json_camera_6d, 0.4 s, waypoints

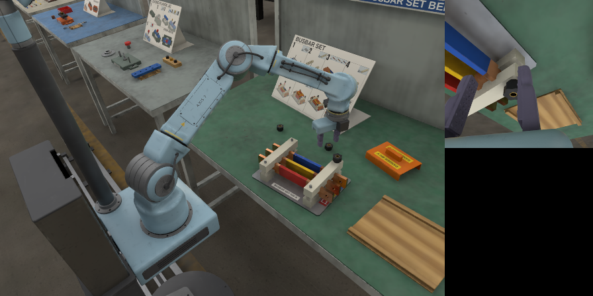R 376 -32 1060, 13 77 63, 95 -28 15, 48. Camera 824, -12 -77 -63
{"arm": {"position": [0.376, -0.032, 1.060], "rotation": [-0.292, -0.578, 0.762, 0.948, -0.280, 0.151], "gripper": 0.048}}

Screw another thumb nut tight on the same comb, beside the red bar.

{"arm": {"position": [0.378, -0.043, 1.094], "rotation": [-0.845, -0.250, 0.473, 0.520, -0.592, 0.616], "gripper": 0.048}}
